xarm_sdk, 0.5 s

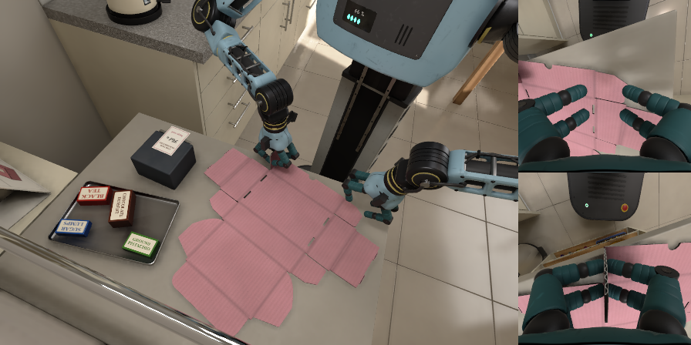R 262 -86 14, -1 15 -99, -5 99 15, 0, tips 19 -5 108, 19 7 108, -19 7 108, -19 -6 107. L 243 159 51, 1 -29 -96, -8 95 -29, 40, tips 19 28 112, 19 -28 112, -19 -28 112, -19 28 112. Base. Camera 696 184 666, -46 -35 -81, -66 75 5
right.set_servo_cartesian([262.2, -86.4, 13.6, 171.3, -0.2, -176.9])
right.set_gripper_position(0)
right.move_thumb(18.6, -5.2, 107.5)
right.move_index(18.6, 7.1, 107.8)
right.move_middle(-18.6, 6.8, 107.6)
right.move_ring(-18.6, -5.7, 107.2)
left.set_servo_cartesian([242.9, 159.4, 50.8, -163.3, -0.9, -175.5])
left.set_gripper_position(304)
left.move_thumb(18.6, 28.0, 112.2)
left.move_index(18.6, -28.1, 112.3)
left.move_middle(-18.6, -27.9, 112.1)
left.move_ring(-18.6, 28.2, 112.4)
base.move(0.0, 0.0, 0.0)

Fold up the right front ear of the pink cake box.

right.set_servo_cartesian([250.1, -88.6, 13.4, 171.3, -0.3, -180.0])
right.move_thumb(18.6, 6.7, 97.6)
right.move_index(18.6, -10.0, 91.8)
right.move_middle(-18.6, -10.1, 91.7)
right.move_ring(-18.6, 9.3, 92.4)
left.set_servo_cartesian([240.1, 168.6, 57.3, -157.9, -0.3, -180.3])
left.set_gripper_position(305)
left.move_thumb(18.6, 28.0, 112.1)
left.move_index(18.6, -29.0, 112.9)
left.move_middle(-18.6, -28.3, 112.0)
left.move_ring(-18.6, 28.9, 112.8)
base.move(-0.1, -0.1, 0.0)
